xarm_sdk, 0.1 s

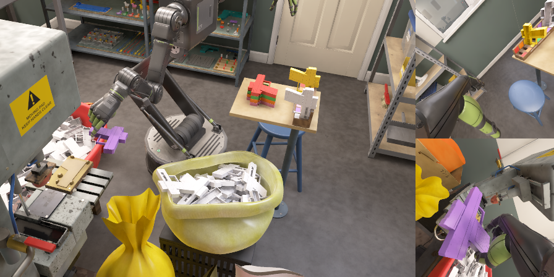R 80 -760 112, -40 -32 -86, 25 -94 24, 28, tips 15 17 124, 16 75 126, 6 45 62, -10 43 56, -22 42 51. L 364 339 262, 0 0 -100, -100 0 0, 96, tips 15 12 123, 21 -106 124, 4 -106 125, -13 -107 122, -28 -104 102. Base. Camera 899 -1493 975, -34 68 -65, 88 48 4
right.set_servo_cartesian([79.8, -760.1, 111.8, 164.6, 27.2, 7.6])
right.set_gripper_position(252)
right.move_thumb(15.5, 16.7, 124.4)
right.move_index(16.2, 75.1, 125.6)
right.move_middle(6.5, 45.2, 62.3)
right.move_ring(-10.0, 42.8, 55.5)
right.move_little(-22.0, 42.1, 50.7)
left.set_servo_cartesian([364.4, 339.1, 261.8, 180.0, 0.0, -90.0])
left.set_gripper_position(850)
left.move_thumb(15.1, 12.0, 123.1)
left.move_index(21.1, -105.7, 124.2)
left.move_middle(4.0, -106.2, 125.3)
left.move_ring(-12.5, -106.9, 121.5)
left.move_little(-28.1, -104.4, 102.2)
base.move(0.0, 0.0, 0.0)

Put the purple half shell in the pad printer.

right.set_servo_cartesian([26.2, -781.6, 103.1, 173.4, 25.6, 1.9])
right.set_gripper_position(119)
right.move_thumb(17.6, 38.7, 119.5)
right.move_index(18.1, 52.4, 120.3)
right.move_middle(6.5, 44.4, 62.8)
right.move_ring(-10.2, 42.7, 55.7)
right.move_little(-21.4, 41.7, 51.0)
left.set_servo_cartesian([364.2, 338.9, 262.0, 179.9, 0.0, -90.0])
base.move(-0.1, 0.2, 0.0)
